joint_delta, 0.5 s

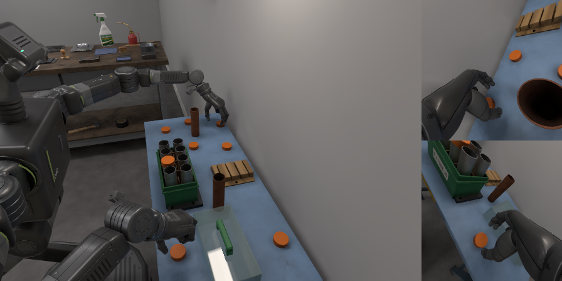R joints 89 84 -80 132 -103 56 -159, 407 -272 67, 0 0 -100, 86 51 0, 57, tips 15 11 124, 24 82 125, 6 83 125, -10 40 66, -21 39 60. L joints 99 42 -93 50 114 -57 -39, 686 327 56, 1 0 -100, -77 64 -1, 57, tips 15 -11 124, 24 -82 125, 6 -83 125, -10 -40 66, -21 -39 60. Torso joints 191. Base. Camera 398 -667 659, 21 79 -57, 97 -26 0

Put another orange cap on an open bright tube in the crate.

R468498481498456465511501t500500500i500500500m500500500r500500500l500500500 L500500500500500500500501t500500500i500500500m500500500r500500500l500500499 B500500500
